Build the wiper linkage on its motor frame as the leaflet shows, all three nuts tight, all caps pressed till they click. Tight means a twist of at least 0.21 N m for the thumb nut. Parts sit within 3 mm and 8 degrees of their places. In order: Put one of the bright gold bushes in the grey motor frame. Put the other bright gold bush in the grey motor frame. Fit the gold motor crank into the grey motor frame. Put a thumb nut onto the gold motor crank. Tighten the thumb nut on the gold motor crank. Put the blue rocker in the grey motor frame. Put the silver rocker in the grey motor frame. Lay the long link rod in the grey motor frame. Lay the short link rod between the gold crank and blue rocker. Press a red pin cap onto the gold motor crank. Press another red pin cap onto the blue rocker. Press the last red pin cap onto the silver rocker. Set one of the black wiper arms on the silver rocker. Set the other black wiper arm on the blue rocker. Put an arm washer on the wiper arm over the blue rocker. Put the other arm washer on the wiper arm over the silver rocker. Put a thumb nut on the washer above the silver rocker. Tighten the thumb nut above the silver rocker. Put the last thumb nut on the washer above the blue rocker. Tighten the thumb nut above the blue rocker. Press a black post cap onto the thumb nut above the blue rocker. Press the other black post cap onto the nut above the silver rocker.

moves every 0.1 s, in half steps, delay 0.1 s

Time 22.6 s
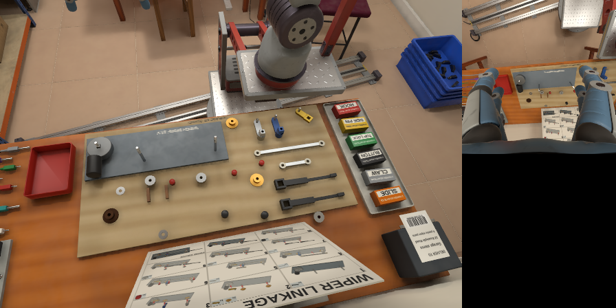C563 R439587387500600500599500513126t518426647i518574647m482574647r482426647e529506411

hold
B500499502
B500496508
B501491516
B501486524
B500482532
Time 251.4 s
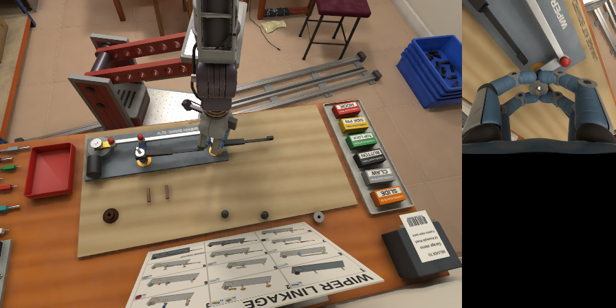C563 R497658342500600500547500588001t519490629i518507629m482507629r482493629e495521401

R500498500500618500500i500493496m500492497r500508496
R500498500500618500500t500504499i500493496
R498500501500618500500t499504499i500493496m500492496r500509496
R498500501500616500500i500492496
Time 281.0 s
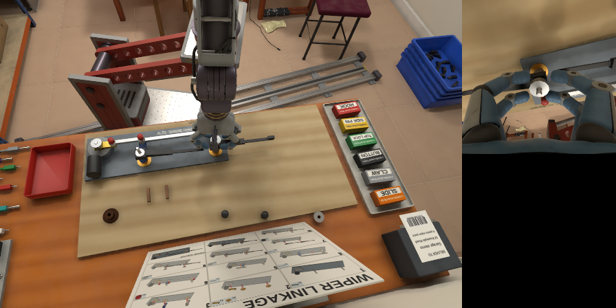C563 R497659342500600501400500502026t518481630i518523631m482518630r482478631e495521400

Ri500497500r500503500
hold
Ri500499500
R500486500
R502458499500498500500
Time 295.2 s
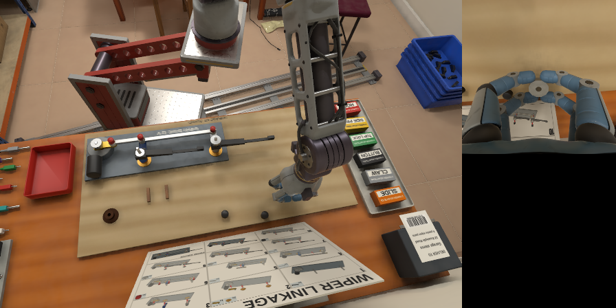C563 R545665309500600500599500515006t519488630i518510630m482509630r482491630e522545378

R379480526501474502500t500503499i500496498m500497499
R380480528501474502500
R380480528500474500500
R380480528500472500500m500497498
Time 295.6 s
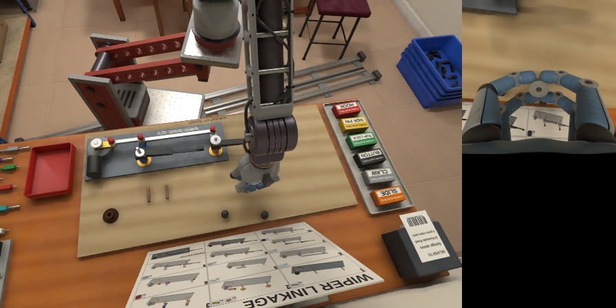C563 R520660314500600500594500533004t519489630i518508630m482508629r482492629e509536383

R379480526501472502500t500501499
R379480526501474502500
R380480528501474502500
R380478528501474502500
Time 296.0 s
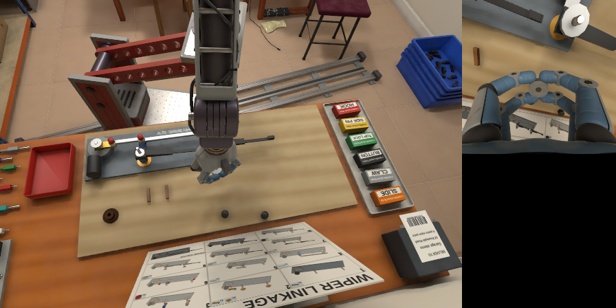C563 R495656320500600500586500551004t519489630i518508629m482507629r482492629e496530388

R380480528501474502500
R379480526500474500500
R382480526500474500500
R386480526501474502500
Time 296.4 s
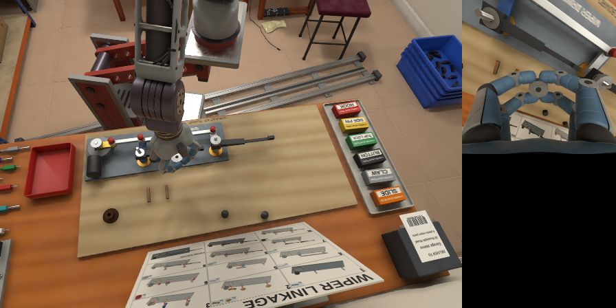C563 R470652325501600500575499566004t519489630i518508629m482507629r482492629e483526394

R404484520501478502500
R428488516501484502500
R462494509
hold
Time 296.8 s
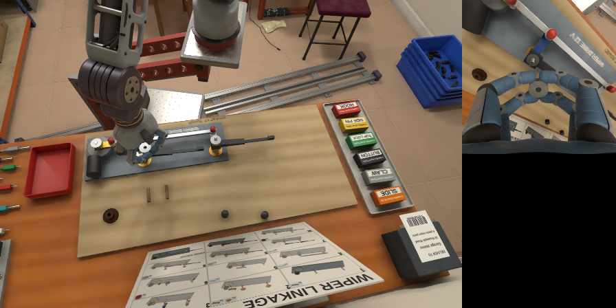C563 R452649330500600501565499576004t519489630i518508629m482507629r482492629e474525397

R499500498
hold
R498500501
R487502506498500501500
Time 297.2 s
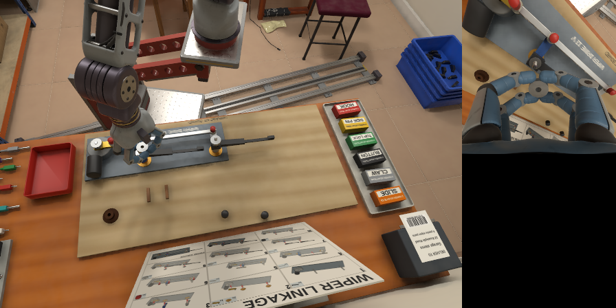C563 R451649330500600501565499576004t519489630i518508629m482507629r482492629e474525397

R476506512
R472510512
R478512510
R486510508
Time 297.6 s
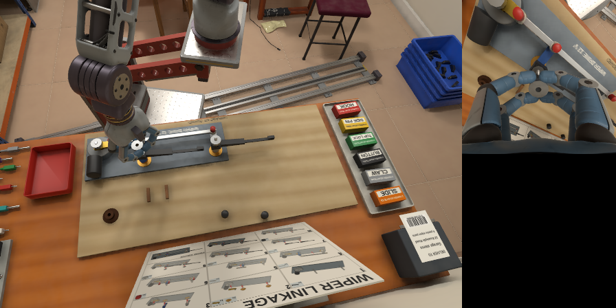C563 R447651332499600500565500576004t519489630i518508629m482507629r482492629e472525398

hold
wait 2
R502502499
R502504499
R500508500
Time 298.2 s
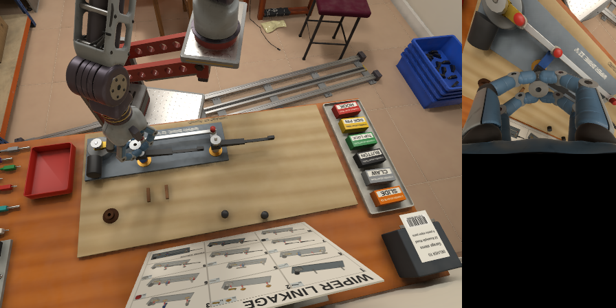C563 R446652332499600500565500576004t519489630i518508629m482507629r482492629e471525398

R500510500
R500510500
R500510500499498498500
hold
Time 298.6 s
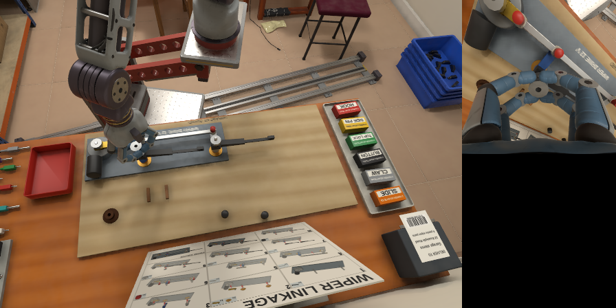C563 R446653332499600500565500576003t519489630i518508629m482507629r482492629e471526397

R500502500500500500500
hold
hold
R500508500t500502499i500496498m500497498r500504498
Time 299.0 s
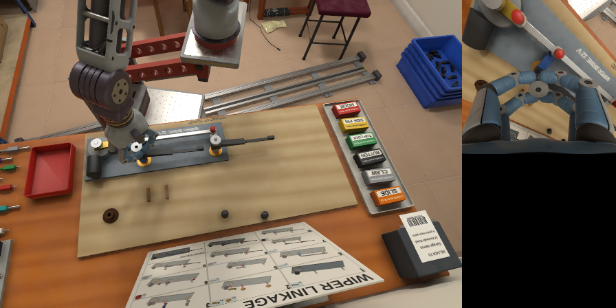C563 R446654332500600500564500576003t519489630i518508629m482507629r482492629e470526396

R500518500t500504498i500494497m500495497r500506497
R500522500m500494497
R500518500500508500500t500505498i500492497m500493497r500508497
R500510500500550500500m500493497
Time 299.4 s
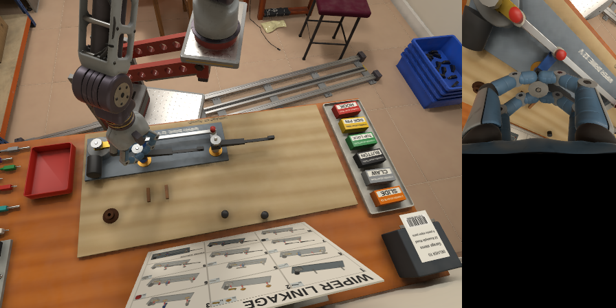C563 R446657332500600500564500576000t519491629i518506629m482506628r482493629e470528395

R499504498500594500500i500493497m500493497
R500500497500618500500t500504498i500493496r500508496
R500502497500622500500t500505498m500492496
R499502498500624500500
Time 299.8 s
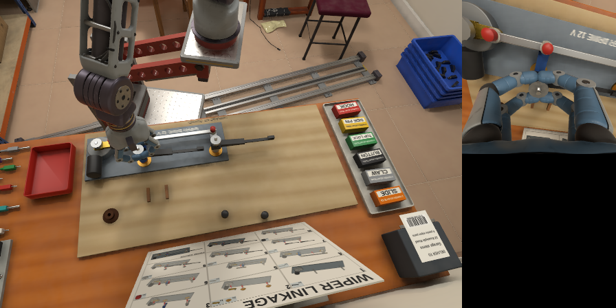C563 R446658332500600500595500531000t519492629i518505629m482506629r482494629e470528394

R500502500500624500500
R500502500500624500500
R500502500500624500500
R500502500500624500500
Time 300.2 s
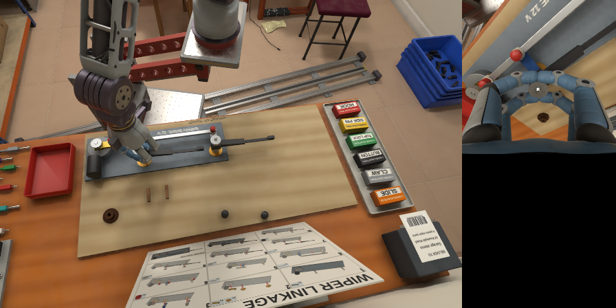C563 R446658332500600500585500447000t519493629i518505629m482506629r482494629e470528394

R500502500500622500500
R500502500500622500500
R501502502499624498500
R501502502499624498500
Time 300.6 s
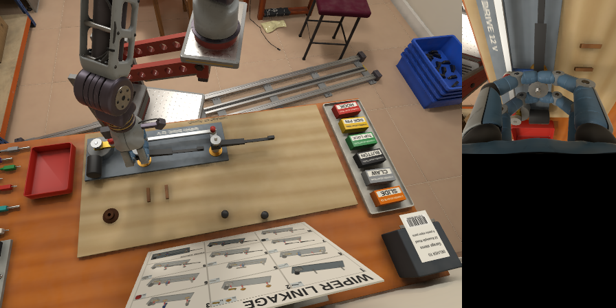C563 R445659332500600500513500401000t519493629i518505629m482506629r482494629e469528394

R503502500500624500500
R503502500500624500500
R503502500500624500500
R502502499500624500500
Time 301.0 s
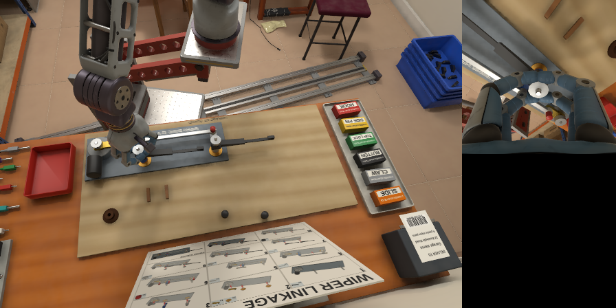C563 R445659332500600500431500427000t519493629i518505628m482506629r482494629e469528394

R502502499500622500500
R502500499500622500500
R503502498500624500500
R503502498500624500500
